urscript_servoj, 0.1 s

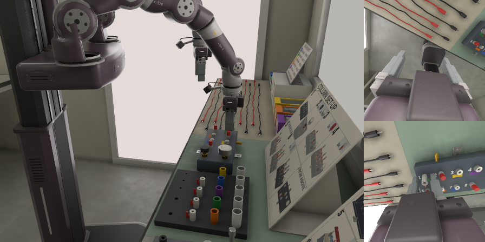R joints -20 63 30 49 1 37 35, 529 -20 852, 1 1 -100, -28 -96 -1, 32. L joints 5 31 25 98 0 26 -5, 444 220 984, 0 0 -100, 0 -100 0, 94. Torso joints 817. Base. Camera 294 -1039 1297, 5 92 -38, 100 -6 -1
servoj([-0.3432, 1.1056, 0.5222, 0.8486, 0.0117, 0.6507, 0.6159]) # right
rq_move(169) # right
servoj([0.0799, 0.5371, 0.4447, 1.7040, 0.0006, 0.4552, -0.0804]) # left
rq_move(0) # left
set_torso([0.817])
set_base([0.000, 0.000, 0.0000])

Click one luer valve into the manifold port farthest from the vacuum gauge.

servoj([-0.3435, 1.1076, 0.5206, 0.8475, 0.0109, 0.6540, 0.6167]) # right
servoj([0.0798, 0.5388, 0.4449, 1.7027, 0.0006, 0.4550, -0.0804]) # left
